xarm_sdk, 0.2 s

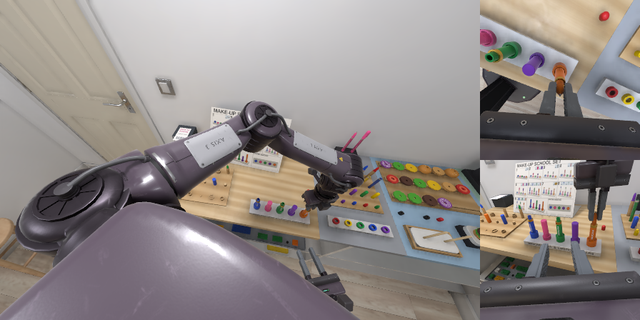R 300 -104 143, 71 67 -22, 69 -73 0, 33. L 481 -67 123, -1 0 -100, 68 -74 0, 11. Base. Head 34 53. Camera 111 40 770, 50 34 -80, 55 -83 0
right.set_servo_cartesian([300.0, -103.8, 143.2, -179.6, -77.3, 43.0])
right.set_gripper_position(259)
left.set_servo_cartesian([480.8, -67.3, 122.6, -179.8, 0.4, 42.7])
left.set_gripper_position(86)
base.move(0.0, 0.0, 0.0)
head.move(33.7, 52.8)

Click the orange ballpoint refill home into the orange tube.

right.set_servo_cartesian([302.4, -104.4, 142.8, -179.6, -77.1, 43.0])
left.set_servo_cartesian([481.0, -66.3, 112.2, -179.8, 0.5, 42.8])
left.set_gripper_position(3)
